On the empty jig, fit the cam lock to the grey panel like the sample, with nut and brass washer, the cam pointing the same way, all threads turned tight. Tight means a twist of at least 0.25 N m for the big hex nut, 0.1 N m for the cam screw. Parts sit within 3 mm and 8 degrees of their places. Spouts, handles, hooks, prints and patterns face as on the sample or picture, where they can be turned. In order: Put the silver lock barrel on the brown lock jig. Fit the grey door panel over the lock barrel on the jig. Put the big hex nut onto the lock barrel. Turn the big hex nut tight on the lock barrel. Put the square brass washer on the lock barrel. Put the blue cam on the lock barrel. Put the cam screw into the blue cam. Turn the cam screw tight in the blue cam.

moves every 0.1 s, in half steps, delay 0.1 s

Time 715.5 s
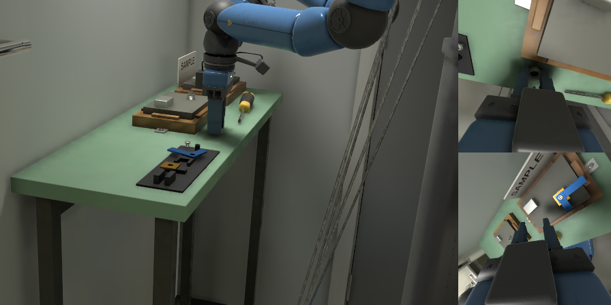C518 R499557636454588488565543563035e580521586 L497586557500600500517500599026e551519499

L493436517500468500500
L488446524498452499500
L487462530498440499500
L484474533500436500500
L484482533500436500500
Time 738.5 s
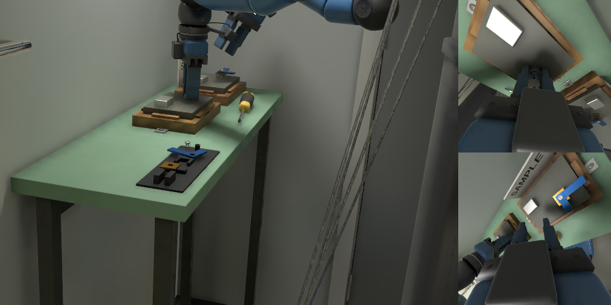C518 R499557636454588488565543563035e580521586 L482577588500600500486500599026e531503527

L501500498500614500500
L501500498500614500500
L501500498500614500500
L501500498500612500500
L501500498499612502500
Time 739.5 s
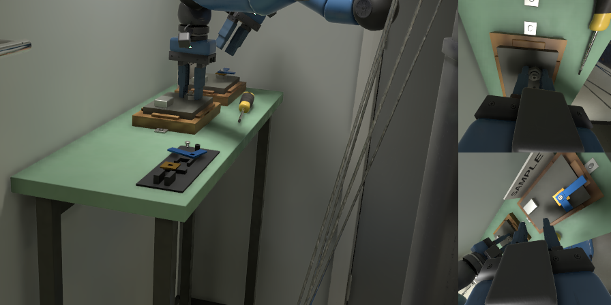C518 R499557636454588488565543563035e580521586 L482577588500600500589500454026e531503527

L501500498500614500500
L501500498500614500500
L500500500500614500500
L500500500500614500500
L500500500500614500500
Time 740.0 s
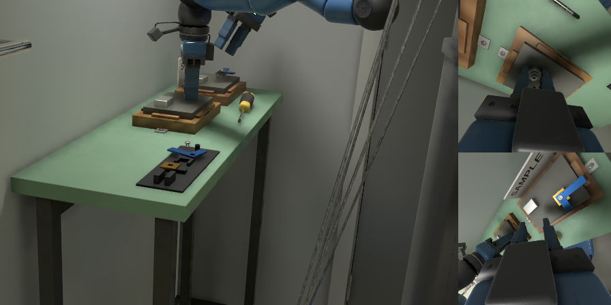C518 R499557636454588488565543563035e580521586 L482578588500600500501500400026e531503527

L500500500500606500512
L500500500500564500500
L500500500500522500500
hold
hold
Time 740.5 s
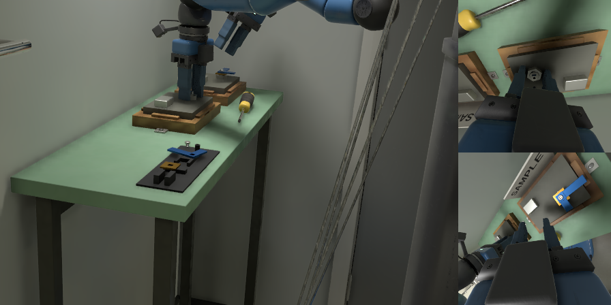C518 R499557636454588488565543563035e580521586 L482578588500600500442500418038e531503527

L500498500
L500498500500492500500
L500500500500450500500
L500500500500408500500
L500498500500390500500
L501498498500388500500
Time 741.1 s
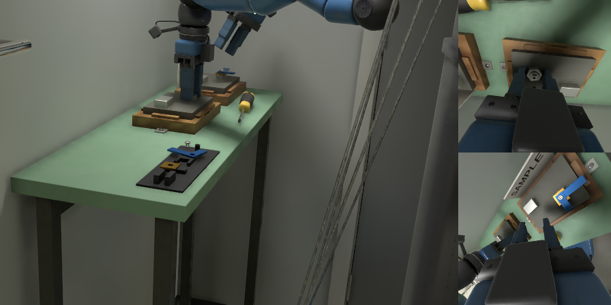C518 R499557636454588488565543563035e580521586 L482578588500600500476500403038e531503527

L501500498500386500500
L500500500500386500500
L500500500500386500500
L500500500500386500500
L502500501500386500500
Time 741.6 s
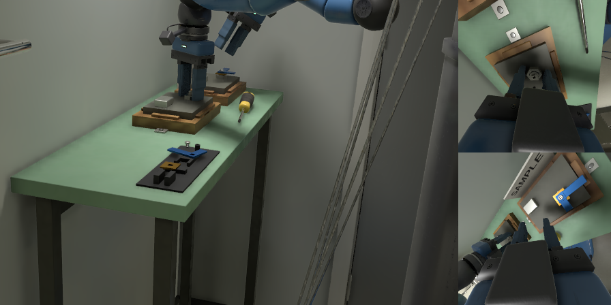C518 R499557636454588488565543563035e580521586 L482578588500600500575500434038e531503527

L502498501500386500500
L500498500500388500500
L500500500500388500500
L500500500500386500500
L500500500500386500500
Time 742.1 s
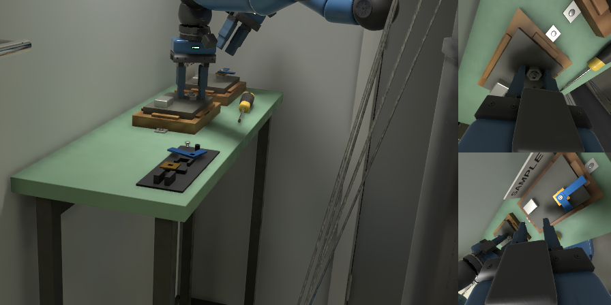C518 R499557636454588488565543563035e580521586 L482578588500600500594500535038e531503527

L500500500500386500500
L501500498500386500500
L501498498500386500500
L500498500500388500500
L500500500502388501500
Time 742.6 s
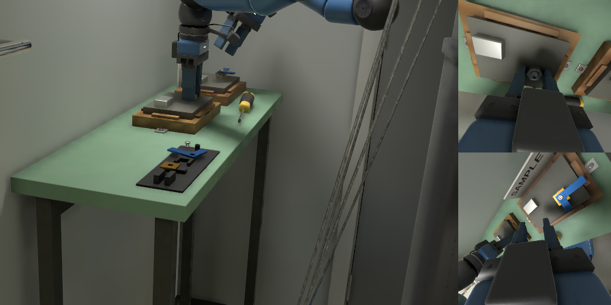C518 R499557636454588488565543563035e580521586 L482578588500600500511500599038e531503527

L500500500502386501500
L500500500501386498500
L500500500501386498500
L500500500500386500500
L500498500500394500485
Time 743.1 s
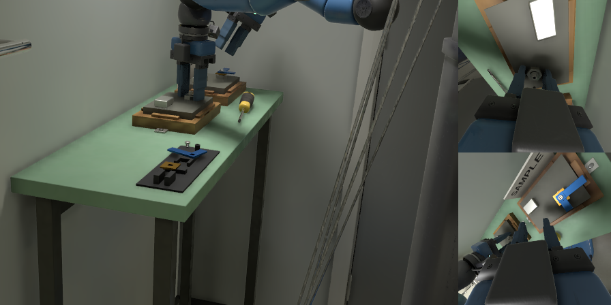C518 R499557636454588488565543563035e580521586 L482578588500600500417500556038e531503527

L500498500500436500500
L501500498500478500500
hold
hold
hold
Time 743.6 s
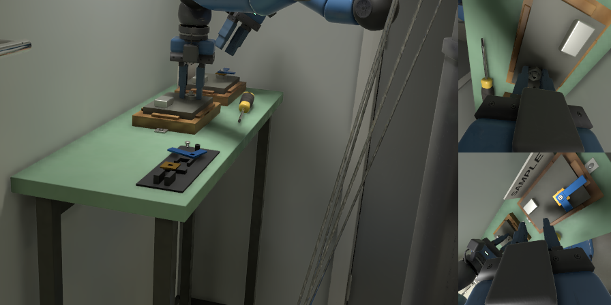C518 R499557636454588488565543563035e580521586 L482578588500600500400500508026e531503527

L500500500500548500496
L500500500500596500500
L500500500500610500500
L500500500500612500500
L500500500500612500500
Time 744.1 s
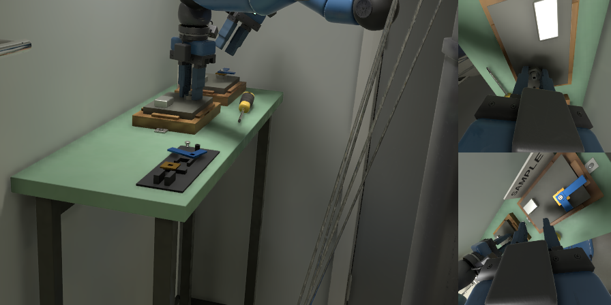C518 R499557636454588488565543563035e580521586 L482578588500600500428500569026e531503527

L500500500500612500500
L500500500500612500500
L500500500500612500500
L500500500500612500500
L500500500500612500500
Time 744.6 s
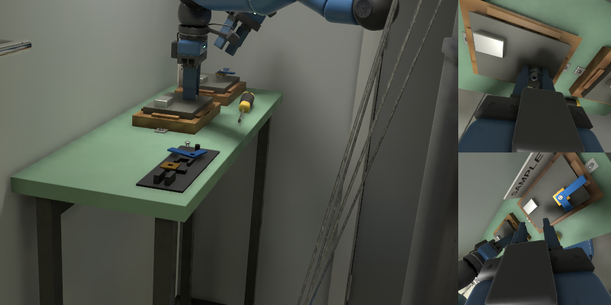C518 R499557636454588488565543563035e580521586 L482578588500600500526500596026e531503527

L500500500500612500500
L500500500500612500500
L500500500500612500500
L501500498500612500500
L501500498500612500500
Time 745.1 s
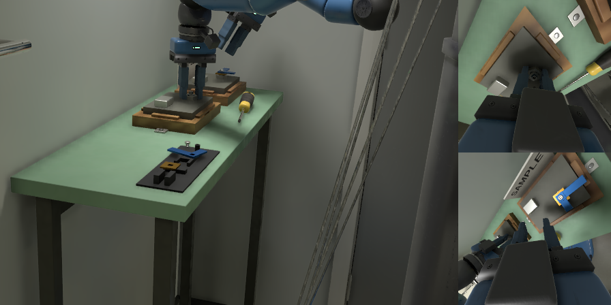C518 R499557636454588488565543563035e580521586 L482578588500600500597500523026e531503527

L501500498500608500500
L500500500500588500500
L500500500500564500500
L500500500500554500500
L501500498500552500500
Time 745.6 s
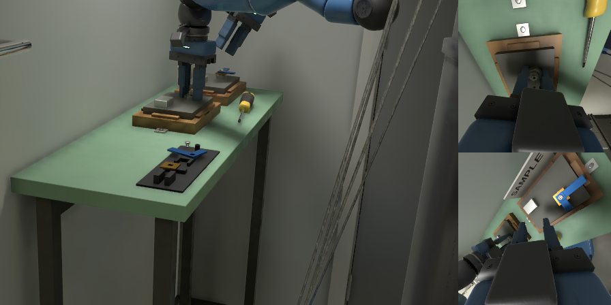C518 R499557636454588488565543563035e580521586 L482578588500600500583500444026e531503527

L501498498500554500500
L500498500500554500500
L500500500500480500500
hold
hold
